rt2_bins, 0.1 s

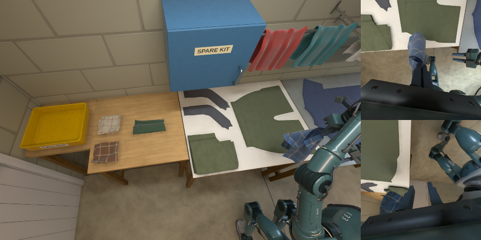R 385 -158 179, -15 63 -77, -89 -42 -17, 33. L 443 92 451, 2 -4 -100, -21 -98 3, 2. Base. Camera 193 757 1080, 49 -5 -87, -7 -100 2

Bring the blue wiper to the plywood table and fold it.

0 129 133 130 138 133 124 178 126 137 129 131 127 116 255 128 128 128
